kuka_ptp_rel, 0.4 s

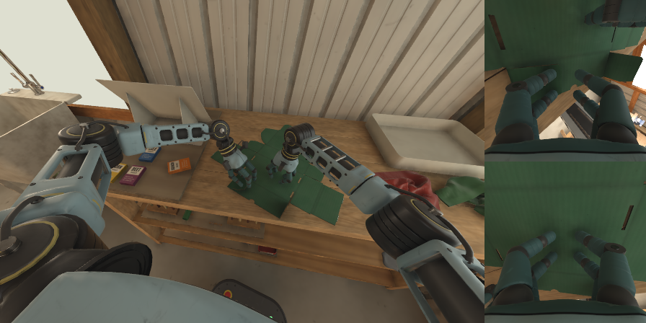R joints 71 -1 -75 52 -111 83 -27, 547 44 870, 3 13 -99, -22 -97 -13, 26, tips 18 -21 131, 19 21 131, -19 21 131, -19 -21 131. L joints 78 54 -93 96 -67 63 -71, 460 148 892, -11 -53 -84, -18 -82 54, 25, tips 19 21 131, 19 -21 131, -19 -20 131, -19 21 131. Torso joints 698. Base. Head 22 48. Camera 123 31 1397, 62 25 -74, 38 -93 0

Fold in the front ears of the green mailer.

R: PTP_REL {A1 0.00, A2 -0.01, A3 0.01, A4 -0.05, A5 0.01, A6 -0.01, A7 -0.04}
R: GRIP(34.6)
L: PTP_REL {A1 1.15, A2 1.07, A3 0.92, A4 0.44, A5 0.73, A6 1.92, A7 0.11}
L: GRIP(26.2)
